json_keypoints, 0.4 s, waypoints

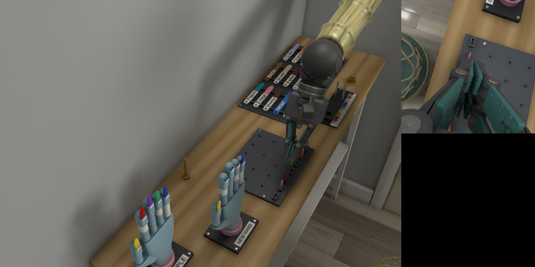R 475 163 84, -10 43 -89, 97 23 0, 2. Camera 107 793 791, 55 -50 -67, -70 -72 -3
{"arm": {"points": [487.8, 110.8, 191.0, 464.9, 160.5, 83.6, 486.0, 165.4, 83.6]}}

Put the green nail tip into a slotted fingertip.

{"arm": {"points": [487.2, 212.3, 301.0, 465.0, 261.9, 193.5, 484.4, 266.5, 193.5]}}
